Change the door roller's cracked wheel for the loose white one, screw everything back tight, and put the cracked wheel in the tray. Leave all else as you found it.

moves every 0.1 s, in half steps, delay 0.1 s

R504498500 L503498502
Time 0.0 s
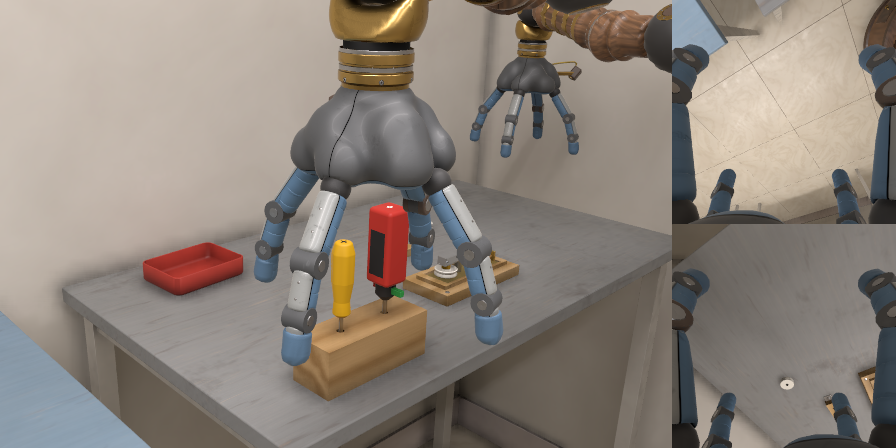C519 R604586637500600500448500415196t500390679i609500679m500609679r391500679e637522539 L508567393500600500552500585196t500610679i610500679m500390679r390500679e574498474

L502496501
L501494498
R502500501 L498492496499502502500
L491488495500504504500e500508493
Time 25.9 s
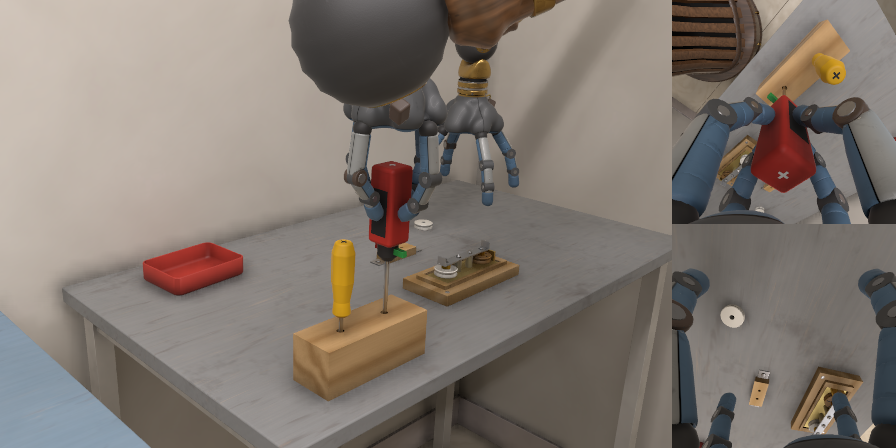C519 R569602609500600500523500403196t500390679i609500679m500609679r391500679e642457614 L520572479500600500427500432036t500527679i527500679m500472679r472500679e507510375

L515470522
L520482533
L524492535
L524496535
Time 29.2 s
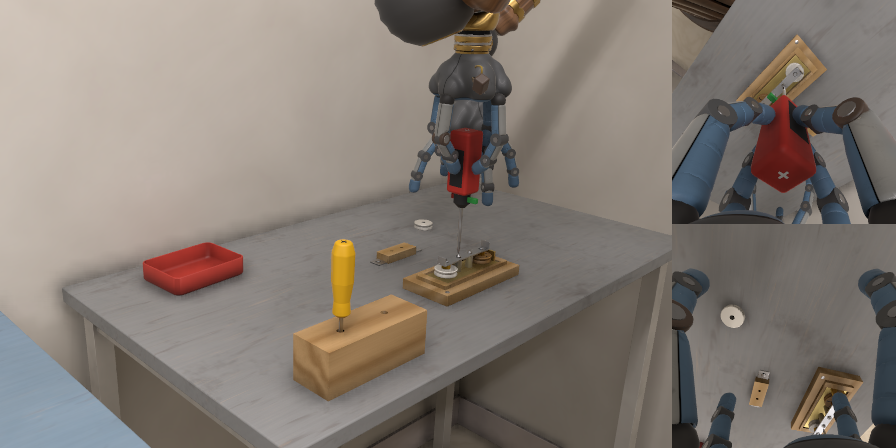C519 R569602609500600500523500403196t500390679i609500679m500609679r391500679e642456614 L556575546501600499427500432036t500527679i527500679m500472679r472500679e524506447

L504504498
L504504498
L502504497i469500481m499531482r532501481
L502504497
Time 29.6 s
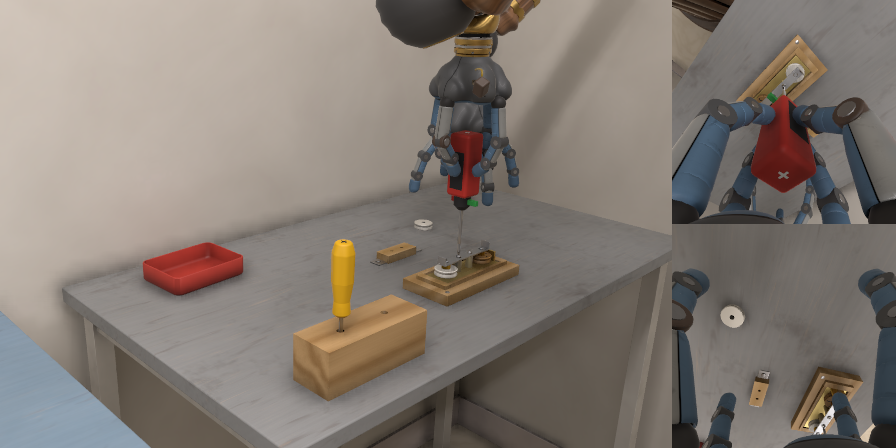C519 R569602609500600500523500403196t500390679i609500679m500609679r391500679e642456614 L556577546501600499427500432036t500527679i527500679m500472679r472500679e525506447

L502504497
L502504497
L502506497
hold
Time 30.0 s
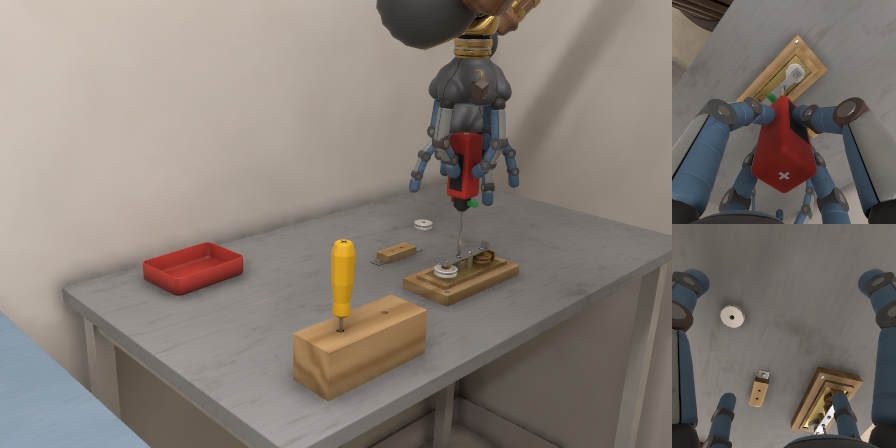C519 R569602609500600500523500403196t500390679i609500679m500609679r391500679e642456614 L556577546501600499427500432035t500527679i527500678m500472678r472500679e525507446

L504508498
hold
hold
hold
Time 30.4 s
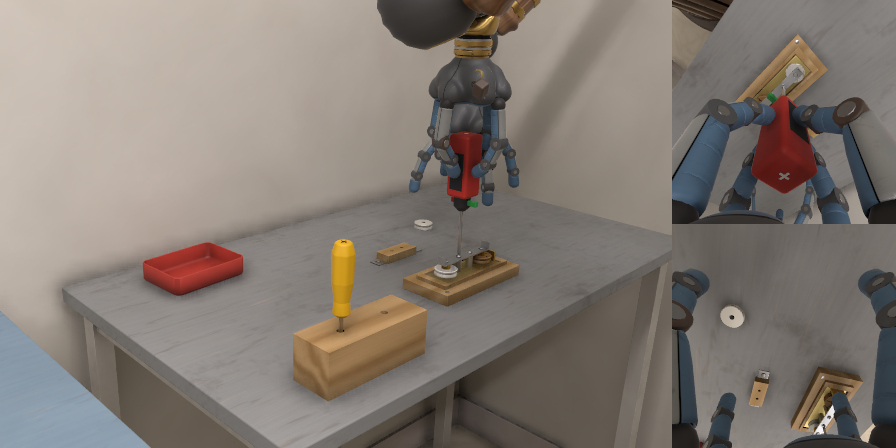C519 R569602609500600500523500403196t500390679i609500679m500609679r391500679e642457614 L556577546501600500427500432035t500527679i527500678m500472678r472500679e525507446

hold
hold
Ri502500499r498500499
Ri512500495r488500495
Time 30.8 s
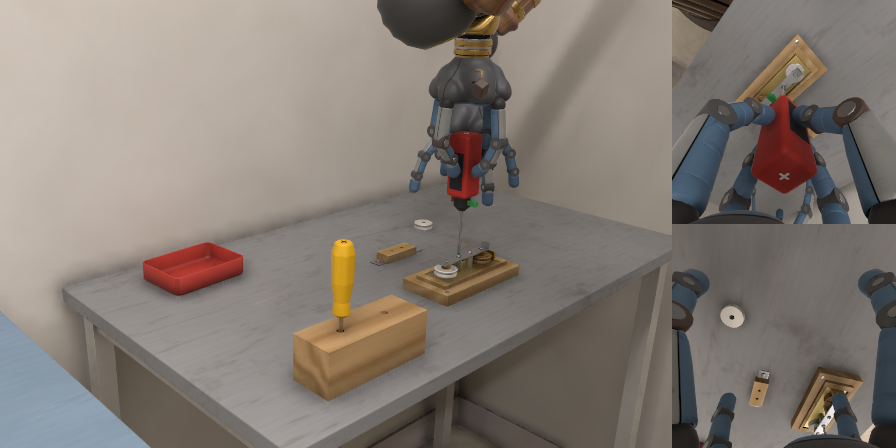C519 R569602609500600500523500403196t500390679i609500679m500609679r391500679e642457614 L556577546501600499427500432035t500527679i527500678m500472678r472500679e525506447

Ri521500490r479500490
Ri525500486r475500486 L503510495
Ri518500489r482500489
Ri514500490r486500490
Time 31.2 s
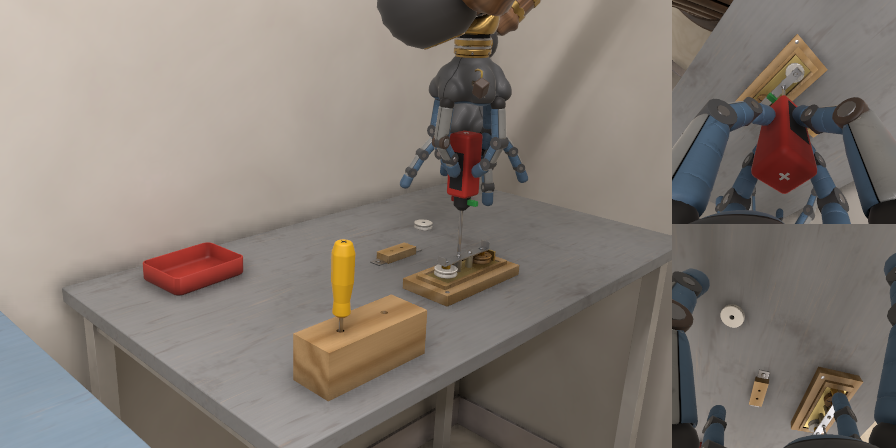C519 R569602609500600500523500403196t500390679i633500667m500609679r367500667e642457614 L556577546501600500427500432035t500527679i527500678m500472678r472500679e525506447

Ri510500492r490500492
Ri507500494r493500494
hold
hold
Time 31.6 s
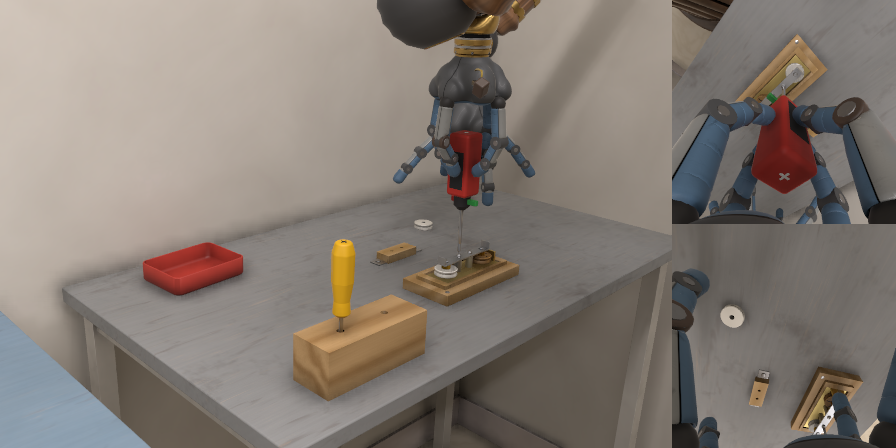C519 R569602609500600500523500403196t500390679i645500658m500609679r355500658e642457614 L556577546501600500427500432035t500527678i527500678m500472678r472500679e525506446

L503510495
hold
hold
hold
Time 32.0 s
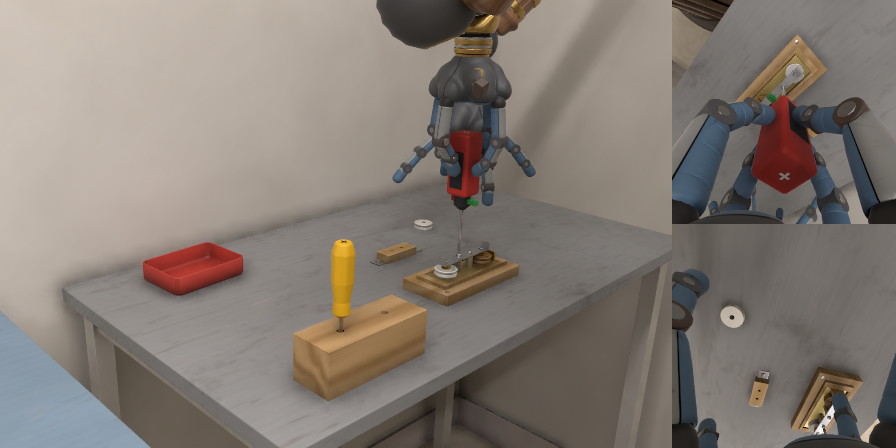C519 R569602609500600500523500403196t500390679i645500658m500609679r355500658e642457614 L556576546501600500427500432035t500527678i527500678m500472678r472500679e525506446

L504512498
hold
hold
Lt499478488i470501482r532500481
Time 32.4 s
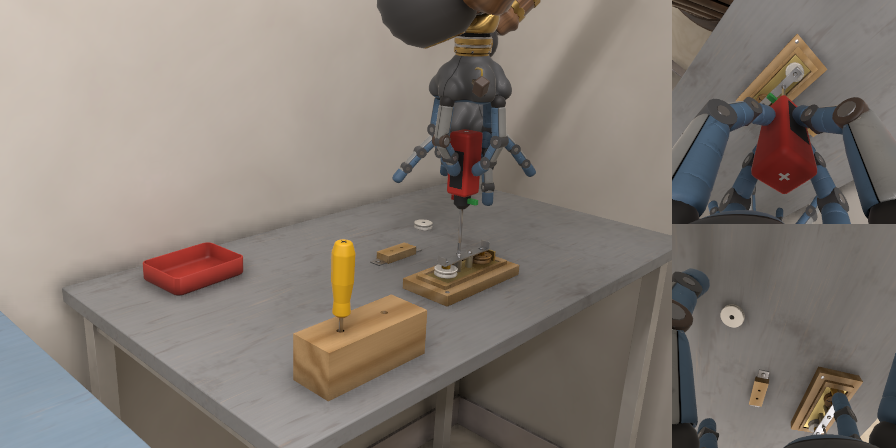C519 R569602609500600500523500403196t500390679i645500658m500609679r355500658e642457614 L556576546501600500427500432035t500527678i527500678m500472678r472500679e525506447

hold
L503512495
hold
hold
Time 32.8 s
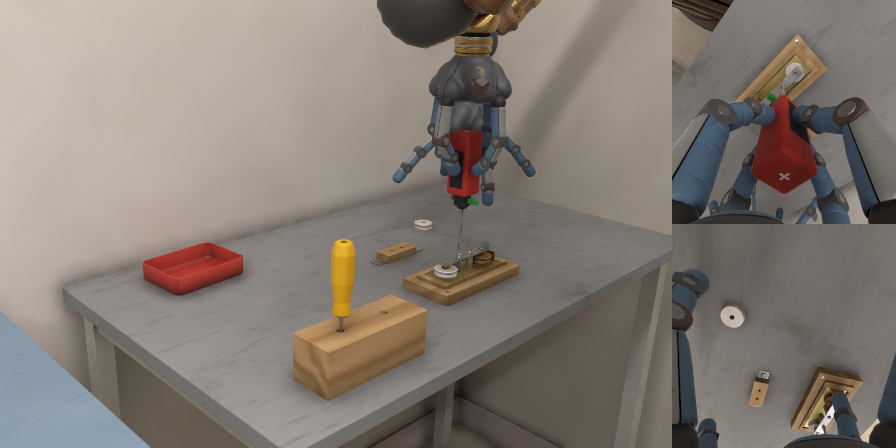C519 R569602609500600500523500403196t500390679i645500658m500609679r355500658e642457614 L556576546501600500427500432035t500527678i527500678m500472678r472500679e525506447

L503514495
hold
hold
hold
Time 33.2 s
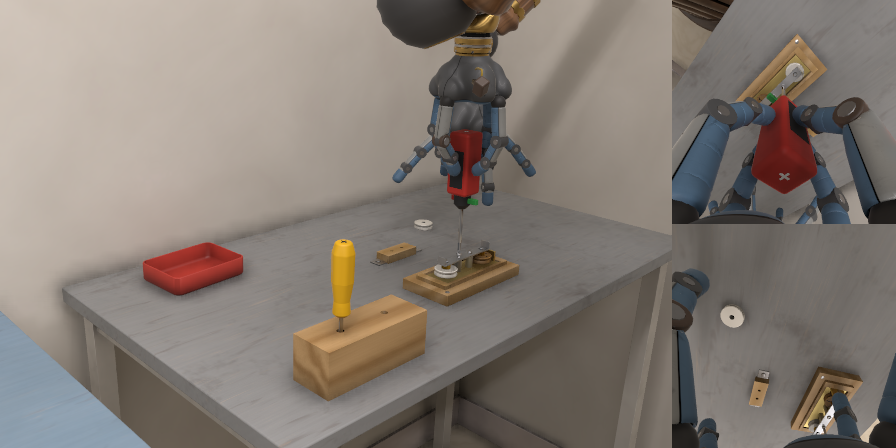C519 R569602609500600500523500403196t500390679i645500658m500609679r355500658e642457614 L556576546501600500427500432035t500527678i527500678m500472678r472500679e525506446

hold
hold
hold
hold
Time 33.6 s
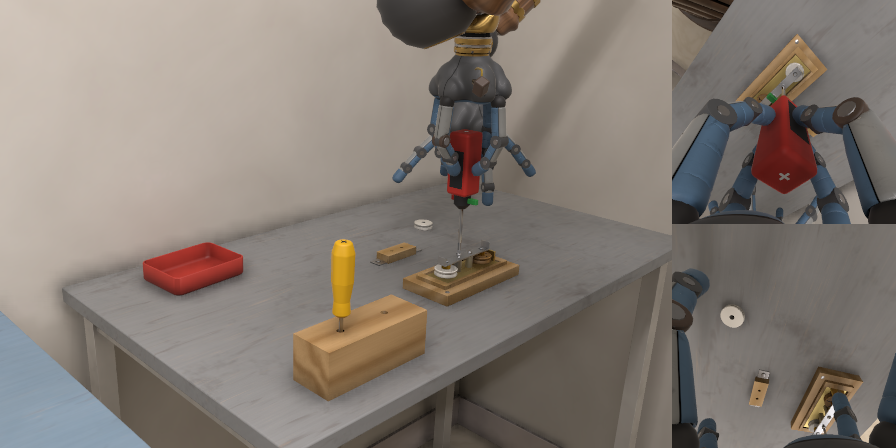C519 R569602609500600500523500403196t500390679i645500658m500609679r355500658e642457614 L556576546501600500427500432035t500527678i527500678m500472678r472500679e525506446

hold
L505496496
L505480499
L511478504
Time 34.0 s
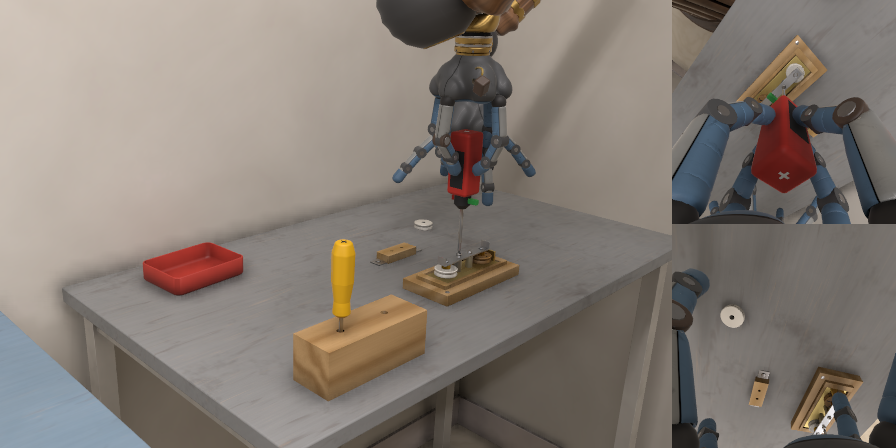C519 R569602609500600500523500403196t500390679i646500658m500609679r354500658e642457614 L556576546501600499427500432035t500527679i527500678m500472678r472500679e525506446

L519482511
L526492515
L527496518
L522504513
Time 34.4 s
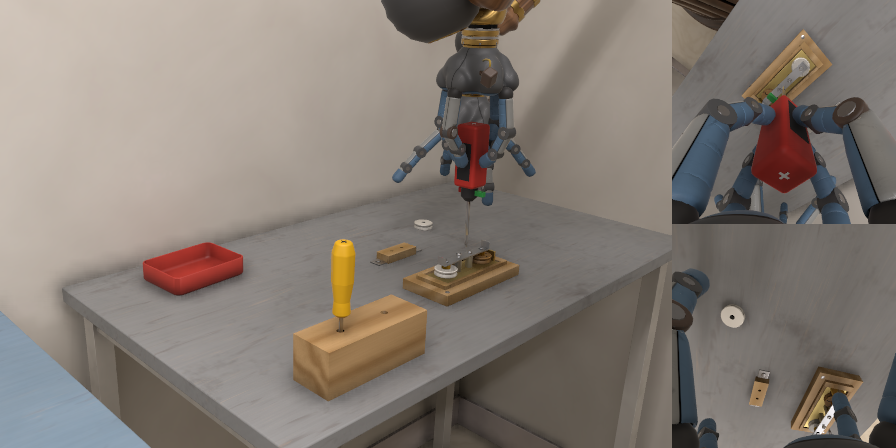C519 R569602609500600500523500403196t500390679i646500658m500609679r354500658e642456614 L560573549501600499427500432035t500527679i527500678m500472678r472500679e526505450

L512510507502500501500
L506508501
hold
hold
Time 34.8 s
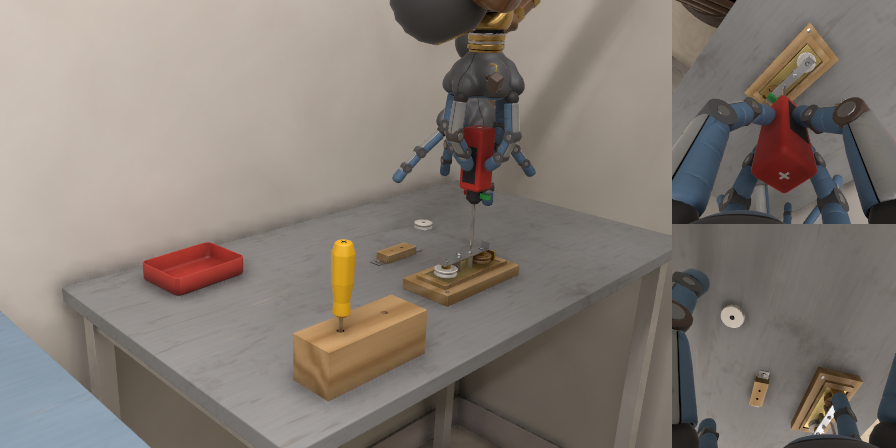C519 R569602609500600500523500403196t500390679i646500658m500609679r354500658e642456614 L562575551500600500427500432035t500527679i527500678m500472678r472500679e529506452

hold
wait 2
Lt499478488r533500481
L501498498t499478488
Lt499478488
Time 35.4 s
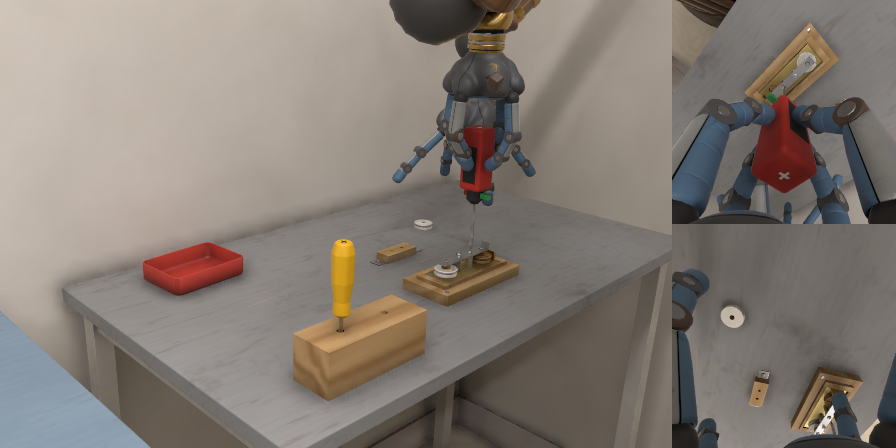C519 R569602609500600500523500403196t500390679i646500658m500609679r354500658e642456614 L562575551501600500427500432035t500527679i527500678m500472678r472500679e529506452

L504498498t499478488
Lt499478488
Lt499478488r533500480
L502498497t499478488i470501483
L501502498t499478488m500531483
L501504498t499478488
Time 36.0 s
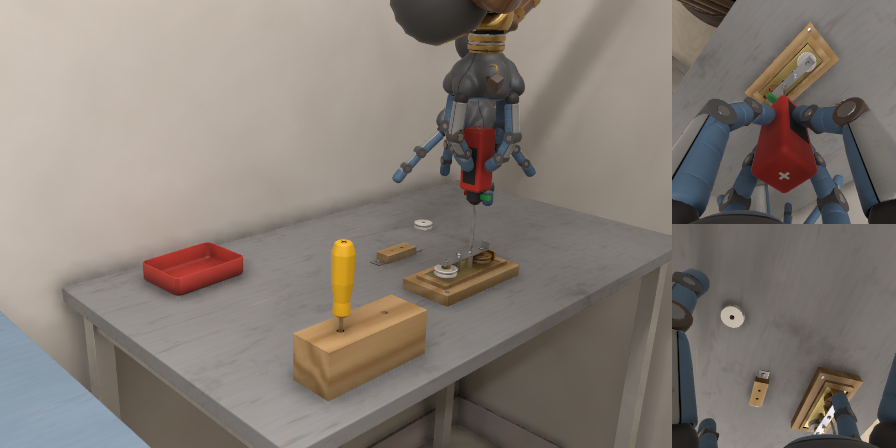C519 R569602609500600500523500403196t500390679i646500658m500609679r354500658e642456614 L562576551501600500427500432035t500527679i527500678m500472678r472500679e529506452

L501504498t499478488i470501482
L502502497t499478488r533500480
L502504497t499478488
L502506497t499478488
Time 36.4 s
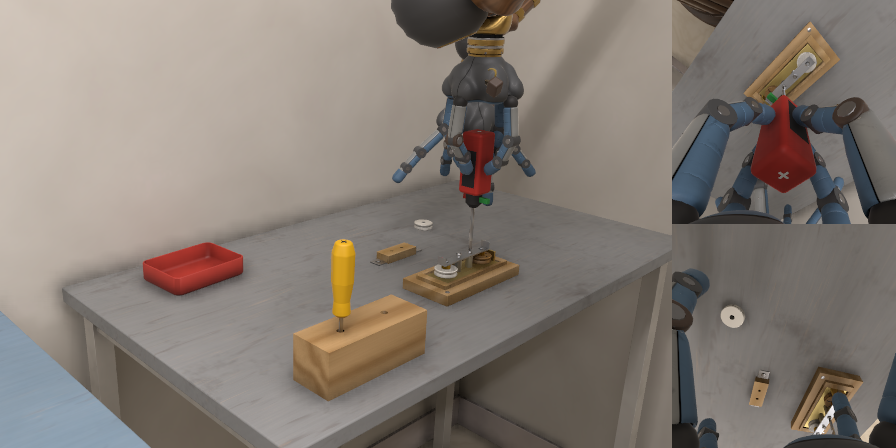C519 R569602609500600500523500403196t500390679i646500658m500609679r354500658e642456614 L562577551501600500427500432036t500527679i527500678m500472679r472500679e529507452

L502508497t499478488
Lt499478488
Lt499478488
Lt499478488
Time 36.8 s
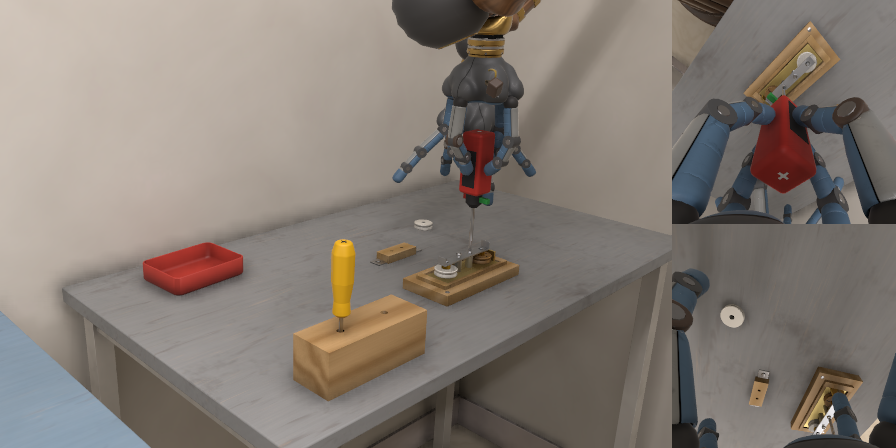C519 R569602609500600500523500403196t500390679i646500658m500609679r354500658e642457614 L562577551501600500427500432035t500526678i527500678m500472679r472500679e529507452

Lt499478488
L502510497t499478488m499531482
Lt499478488
Lt499478488
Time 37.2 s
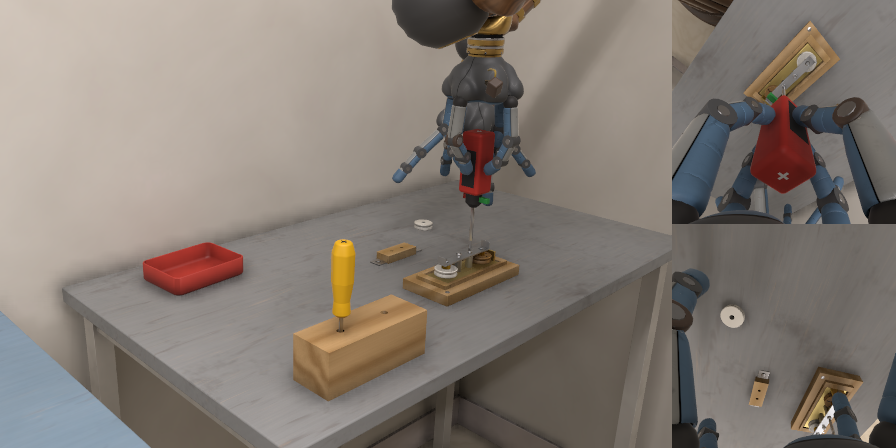C519 R569602609500600500523500403196t500390679i646500658m500609679r354500658e642457614 L562577551501600500427500432035t500526678i527500678m500472678r472500679e529507452

Lt499478488m499531483
L504508498t499478488
Lt499478488
L502510497t499478488
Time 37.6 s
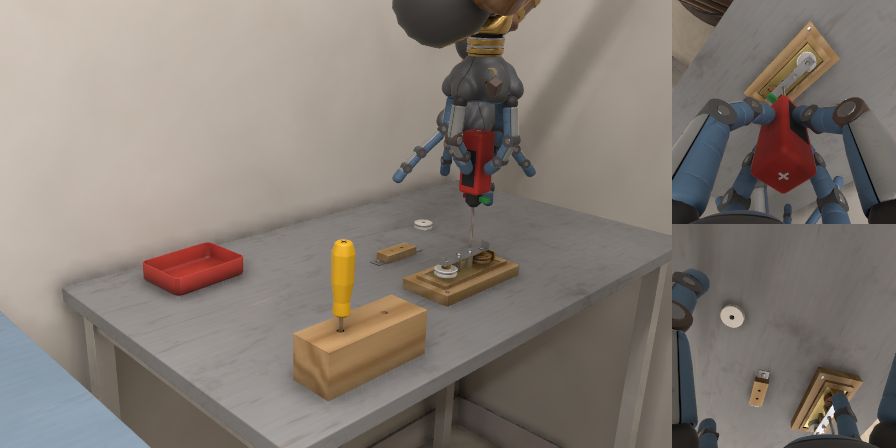C519 R569602609500600500523500403196t500390679i646500658m500609679r354500658e642457614 L562577552501600500427500432035t500527678i527500678m500472678r472500679e529507452

L503512495t499478488
Lt499478488
Lt499478488r532501481
Lt499478488
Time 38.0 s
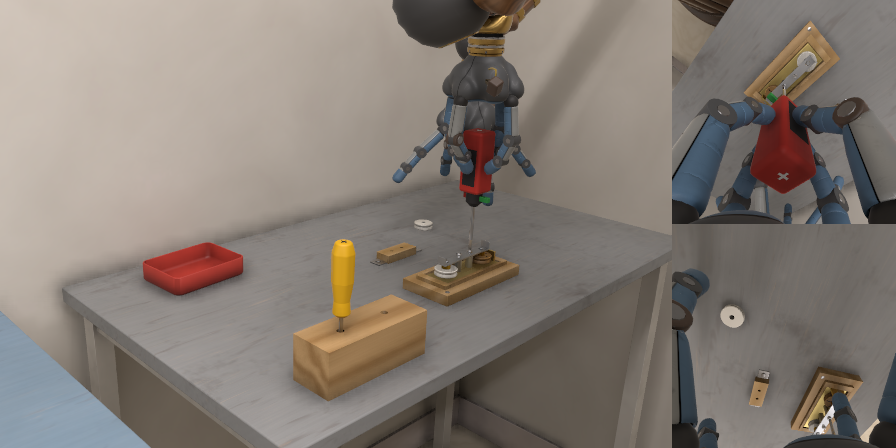C519 R569602609500600500523500403196t500390679i646500658m500609679r354500658e642457614 L562577552500600500427500432035t500526678i527500678m500472678r472500678e529507452

L502512497t499478488i471500483
Lt499478488
Lt499478488
Lt499478488
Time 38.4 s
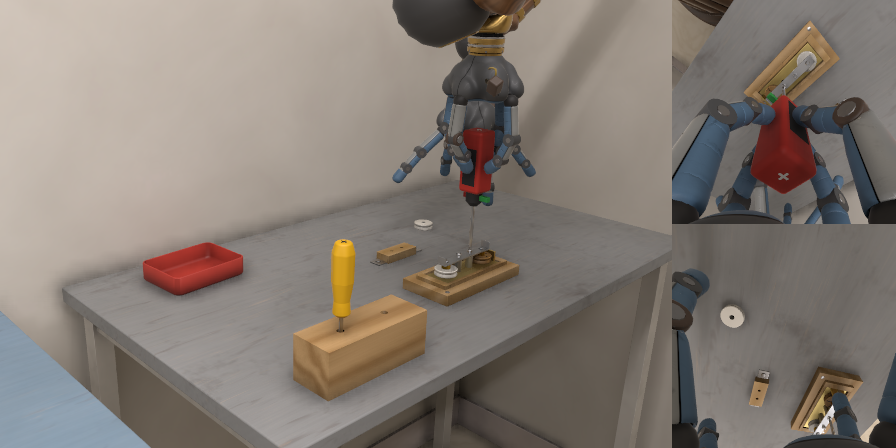C519 R569602609500600500523500403196t500390679i646500658m500609679r354500658e642457614 L562576552500600500427500432035t500526678i527500678m500472678r472500678e529506452

Lt499478488
L503512495t499478488m499531483
Li470500482m500532482
hold
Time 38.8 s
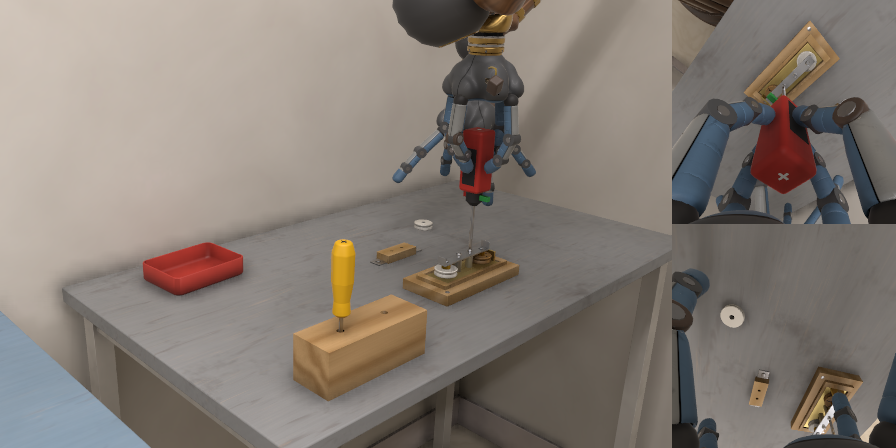C519 R569602609500600500523500403196t500390679i646500658m500609679r354500658e642457614 L562576552500600500427500432035t500526678i527500678m500472678r472500679e529506452

hold
hold
L502512497
hold
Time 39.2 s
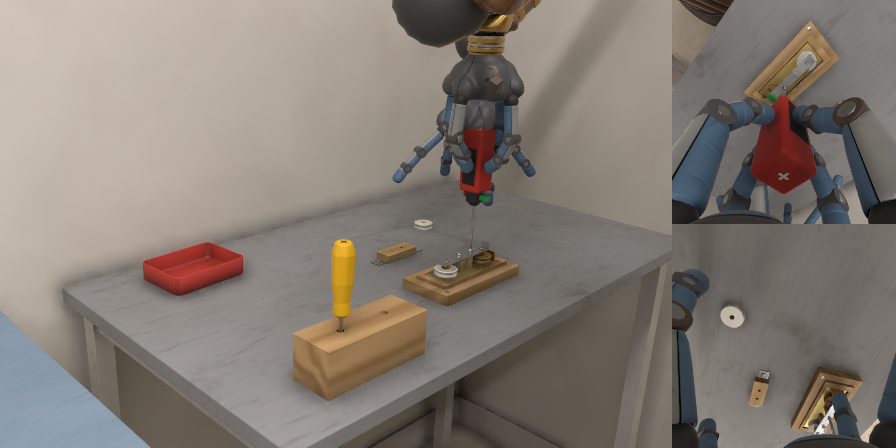C519 R569602609500600500523500403196t500390679i646500658m500609679r354500658e642457614 L562576552500600500427500432035t500526678i527500678m500472678r472500679e529506452

hold
hold
hold
L503514495
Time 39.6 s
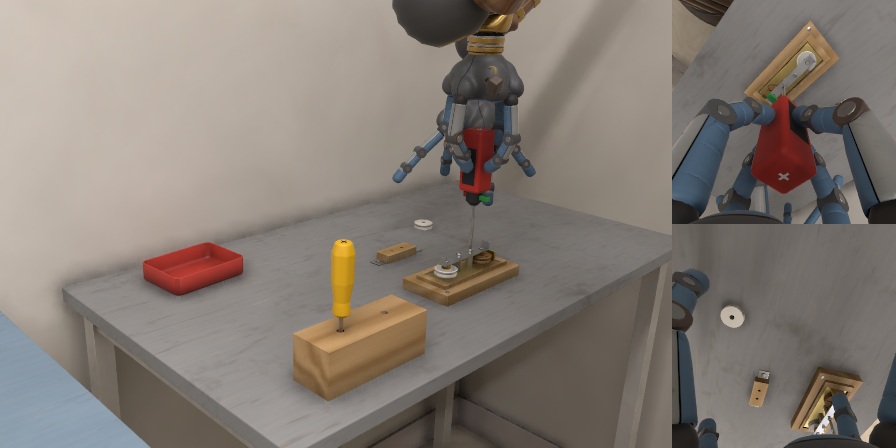C519 R569602609500600500523500403196t500390679i646500658m500609679r354500658e642457614 L562576552501600500427500432035t500526678i527500678m500472678r472500679e529506452

hold
hold
hold
L502512497
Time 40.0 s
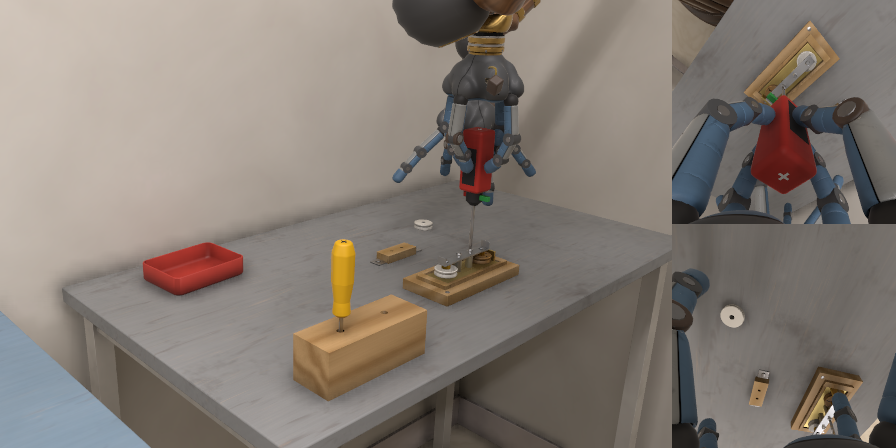C519 R569602609500600500523500403196t500390679i646500658m500609679r354500658e642457614 L562576552500600500427500432035t500526678i527500678m500472678r472500679e529506452

hold
hold
L503514495
hold
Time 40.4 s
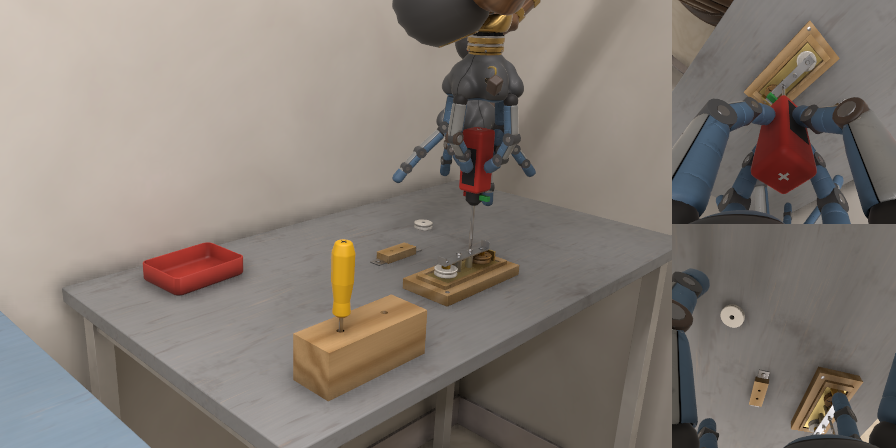C519 R569602609500600500523500403196t500390679i646500658m500609679r354500658e642457614 L562576552501600500427500432035t500526678i527500678m500472678r472500679e529506452

hold
hold
hold
hold
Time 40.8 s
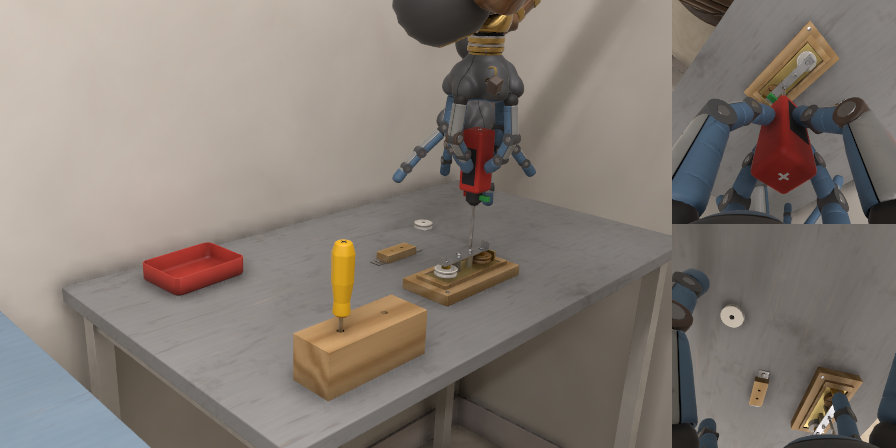C519 R569602609500600500523500403196t500390679i646500658m500609679r354500658e642457614 L562576552500600500427500432035t500526678i527500678m500472678r472500679e529506452

hold
hold
L503512495
hold
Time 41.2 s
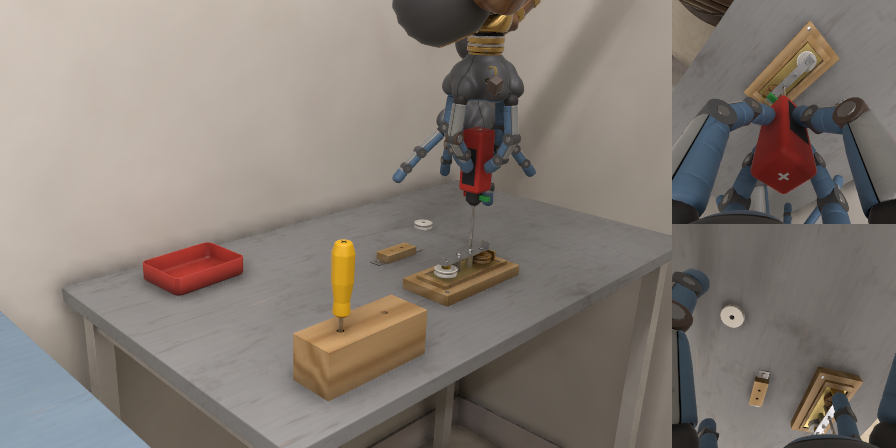C519 R569602609500600500523500403196t500390679i646500658m500609679r354500658e642457614 L562576552500600500427500432035t500526678i527500678m500472678r472500679e529506452

hold
L502514497
hold
hold
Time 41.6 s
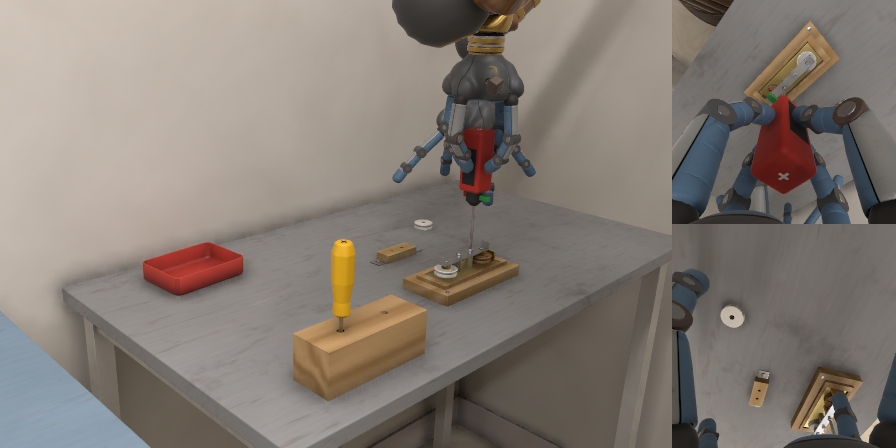C519 R569602609500600500523500403196t500390679i646500658m500609679r354500658e642457614 L562576552500600500427500432035t500526678i527500678m500472678r472500679e529506452

hold
hold
hold
hold
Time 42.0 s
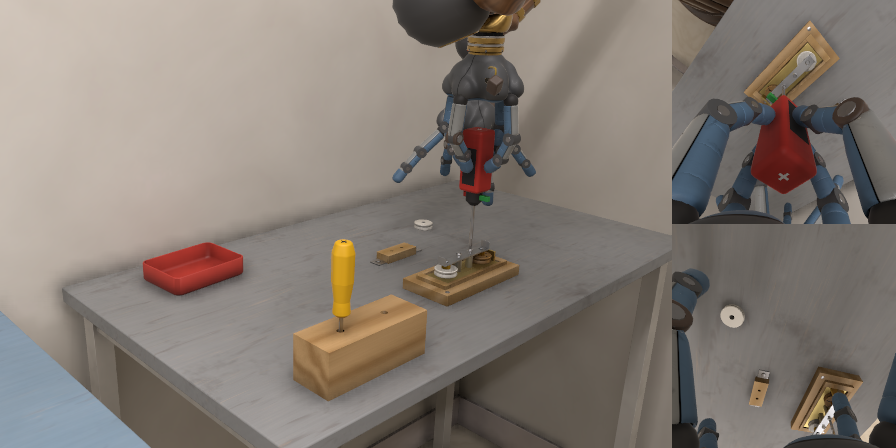C519 R569602609500600500523500403196t500390679i646500658m500609679r354500658e642457614 L562576552501600500427500432035t500526678i527500678m500472678r472500679e529506452

hold
L503498495
L501482494
L495472485
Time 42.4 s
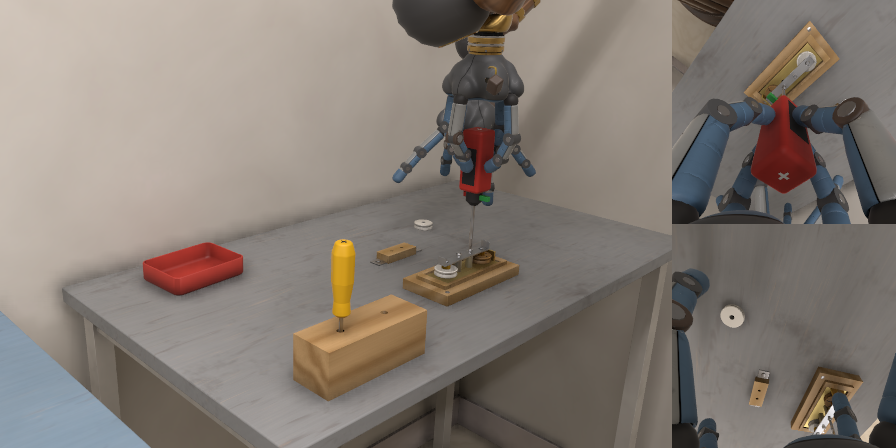C519 R569602609500600500523500403196t500390679i646500658m500609679r354500658e642457614 L562576551500600500427500432035t500527678i527500678m500472678r472500679e529506452

L488470472
L484478465
L481484461
L481490461
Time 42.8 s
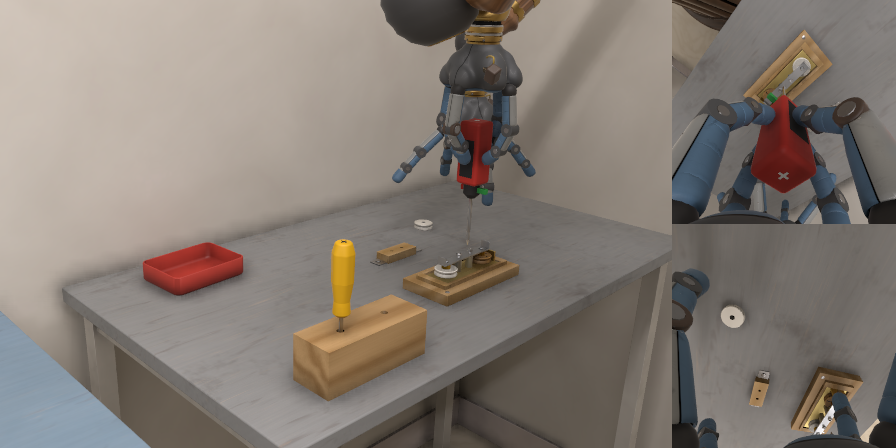C519 R569602609500600500523500403196t500390679i646500658m500609679r354500658e642456614 L559571547500600500427500432035t500527678i527500678m500472679r472500679e525506448

L481494461
L481494461e481498473
L479494460e479496472
L474494450
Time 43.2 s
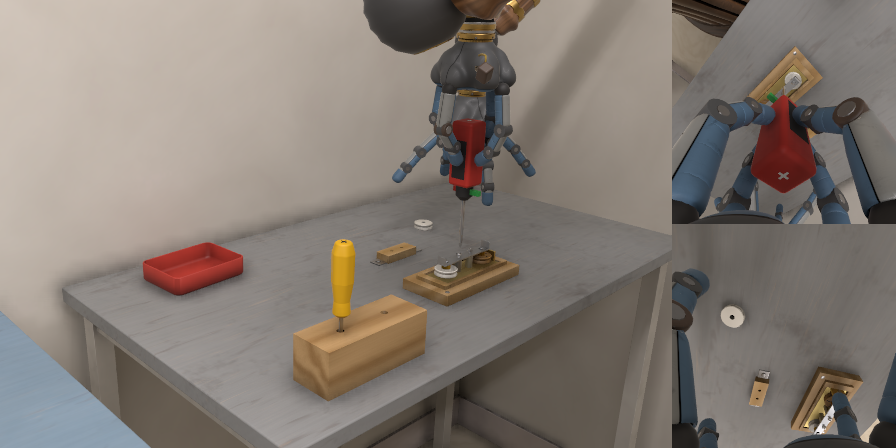C519 R569602609500600500523500403196t500390679i646500658m500609679r354500658e642456614 L555570539500600500427500432035t500527678i527500678m500472679r472500679e521507440

L467494437499502502500
L458492422
L450492411e467504418
L446492406e469504410
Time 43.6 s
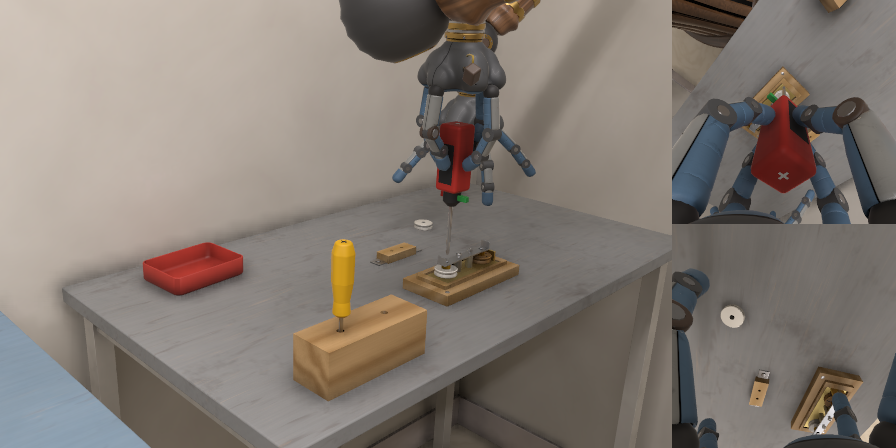C519 R569602609500600500523500403196t500390679i646500658m500609679r354500658e642456614 L547569526499600500426500432035t500527678i527500678m500472679r472500679e514509427

L446492406e474502410
L448494407e478500411
L449494410e482498413
L458494422
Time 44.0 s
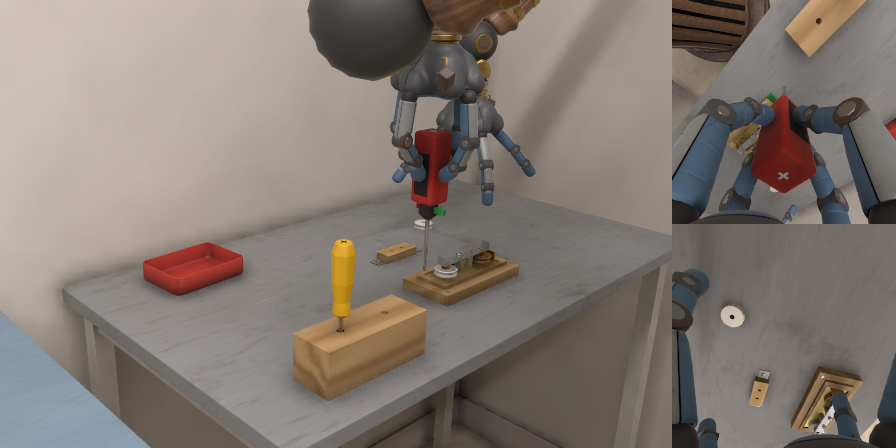C519 R569602609500600500523500403196t500390679i646500658m500609679r354500658e642456614 L535568506499600501426500432035t500527678i527500678m500472679r472500679e508510405

L467494437
L474494453
L479496460
L481498461
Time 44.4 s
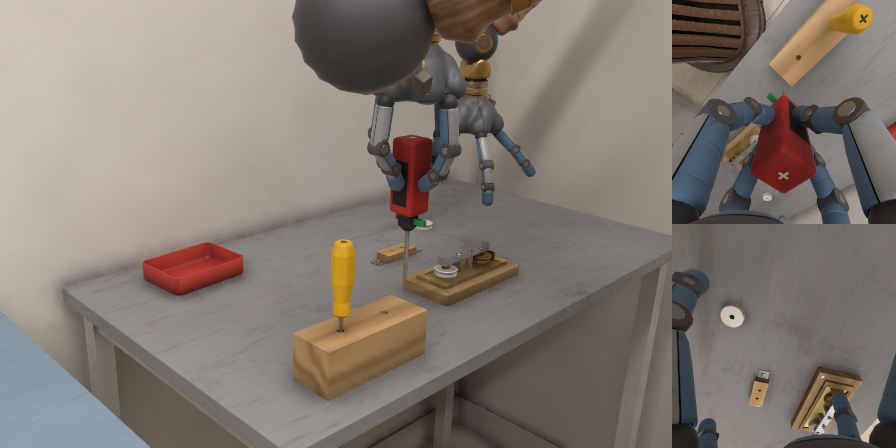C519 R569602609500600500523500403196t500390679i646500658m500609679r354500658e642457614 L527568492500600500426500432035t500527678i527500678m500472679r472500679e506510390

L481498461
L481500461
L482502464
L484508468
